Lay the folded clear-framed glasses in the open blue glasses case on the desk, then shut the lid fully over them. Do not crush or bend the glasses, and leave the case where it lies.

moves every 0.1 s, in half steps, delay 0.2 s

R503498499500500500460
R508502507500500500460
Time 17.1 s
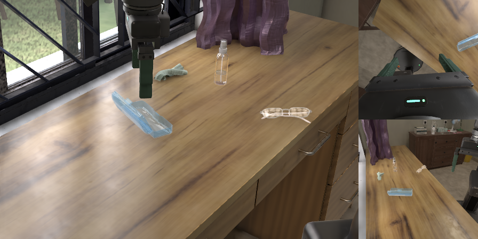C530 R495621486500600500483500598110e577536453

R517508517500502500460
R534514535500512500500
R548522555500524500460
R562528571500544500460
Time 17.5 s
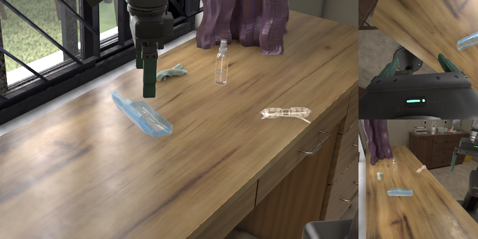C530 R497622489500600500484500599095e578536454

R570530578500568500464
R572532579502582501500
R570532578502586501500
R568532577500586500500
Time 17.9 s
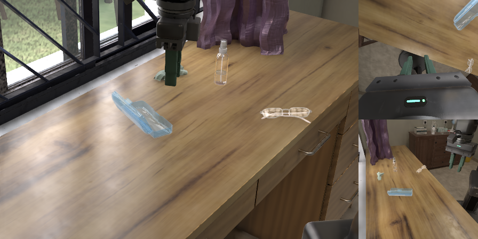C530 R512629506500600500532501595031e583535458

R568530577501586498500
R566532577501586498500
R567532575501586498500
R566530577502586501500
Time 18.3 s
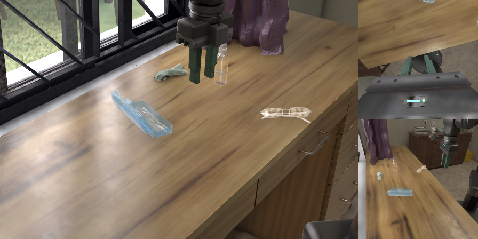C530 R527636523500600499583500556031e584536464

R568530577502586501500
R569532575501586498500
R567532575501586498500
R564530576503586499500
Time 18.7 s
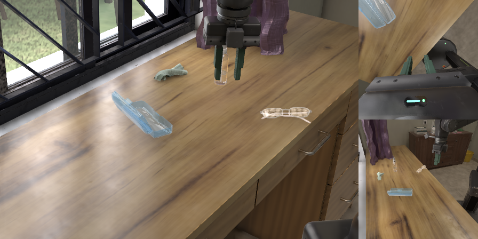C530 R541643540500600499600500495031e583538473

R566530577502586501500
R567532575500586500500
R567536575500586500500
R565538574501586498500
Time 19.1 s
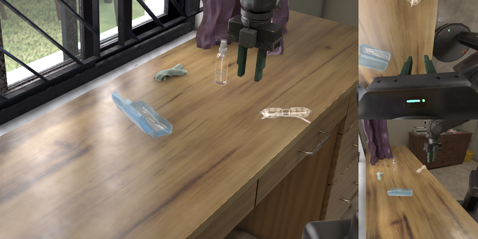C530 R555651557499600499576500435031e583541485

R564542571501586498500
R564548571503584499500
R567556575503578499500
R560556570500558500500
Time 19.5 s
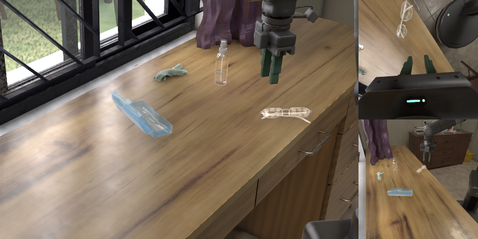C530 R568659572500600499529499404031e584546496

R551552559500534500500
R538542543503516499500
R526530528
R514518515
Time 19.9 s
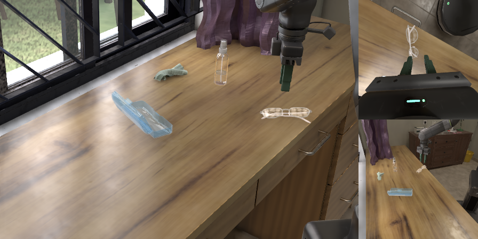C530 R581672587500600499491499400031e586557513

R508508507
R503502503
R502502501
hold
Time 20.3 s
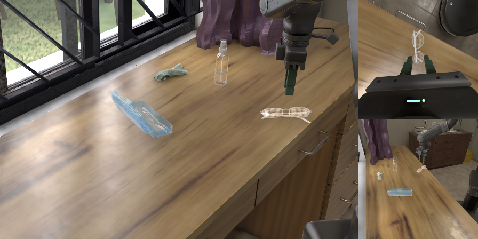C530 R583674590500600500491500400031e587559516

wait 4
R499496497
hold
hold
R501502498
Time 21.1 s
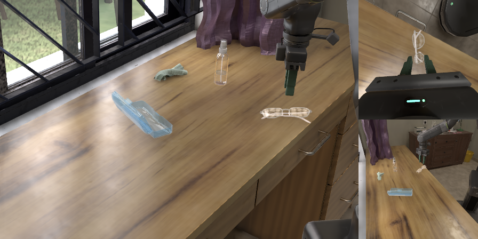C530 R583675590500600500491500400031e587559516

R501514498
R501528496
R501544498
R501554498
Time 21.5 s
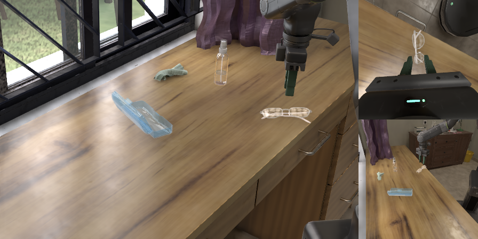C530 R583677589500600500491500400031e587560517

R499550497
R499538497
R501530498
R501524498
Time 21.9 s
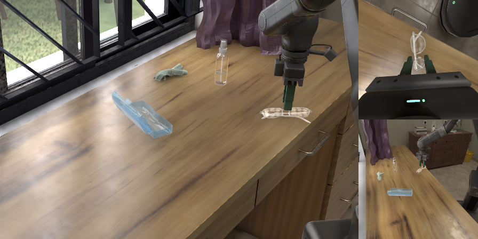C530 R583687589500600500491500400031e585565522

R501516498
R499510497
hold
hold
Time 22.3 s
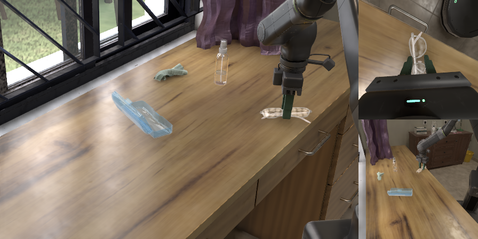C530 R583692589500600500491500400031e585567524

R500498500500502500497
hold
hold
hold
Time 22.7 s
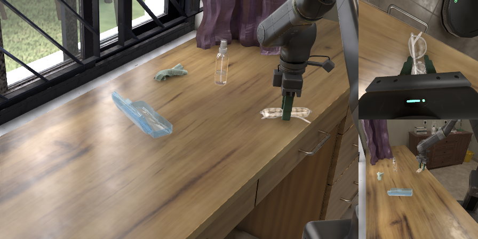C530 R583692589500600500491500400031e585567524

R499498497500500500497
hold
R501500498500500500497
R501500498
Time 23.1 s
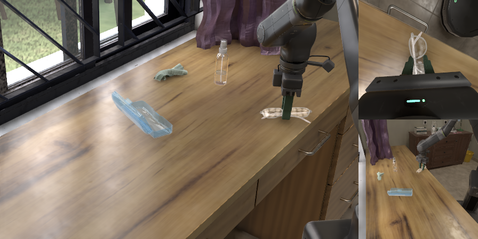C530 R583692589500600500491500400025e585567524

R501498498500500500497
hold
hold
hold
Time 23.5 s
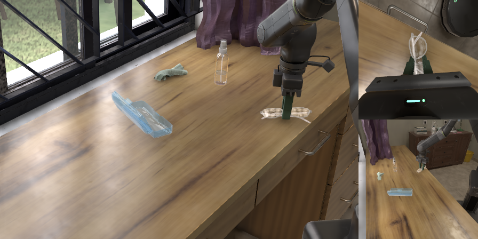C530 R583692589500600500491500400020e585567524

R496486499
R494470498
R489446496502496501500
R479430495500490500500
R458420492500468500500
